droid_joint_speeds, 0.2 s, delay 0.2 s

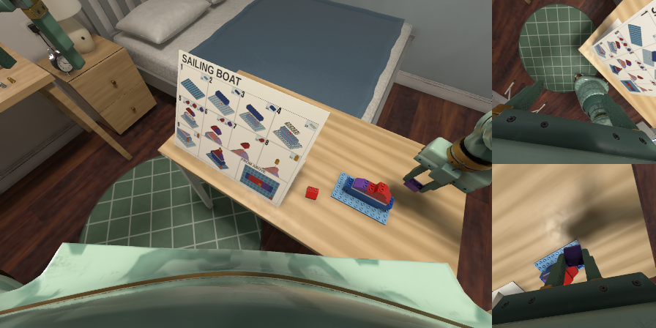R joints 59 88 -70 121 104 -89 -72, 346 -440 106, 0 -1 -100, -73 -68 1, 31. L joints 133 68 -102 109 157 -131 90, 415 329 379, 0 0 -100, 0 -100 0, 110. Torso joints 282. Base. Camera 139 -21 561, 47 4 -88, 5 -100 -2

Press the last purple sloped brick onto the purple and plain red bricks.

[0.04, -0.15, 0.11, 0.17, 0.10, -0.31, -1.03, 1.00, 0.00, 0.00, 0.00, 0.00, 0.00, 0.00, 0.00, 0.00, 0.000, 0.000, 0.000, 0.00]
